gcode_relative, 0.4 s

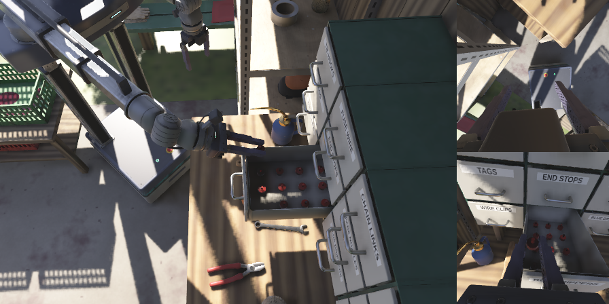R 899 -17 1215, 63 64 -44, 71 -71 0, 21. L 460 170 1081, 0 0 -100, 0 -100 0, 80. Camera 1128 -340 1928, -35 32 -88, 73 68 -3

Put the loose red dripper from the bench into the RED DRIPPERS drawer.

T1 G91 G1 X68.0 Y24.2 Z-31.6 A-6.5 B6.1 C-0.7 S14.8
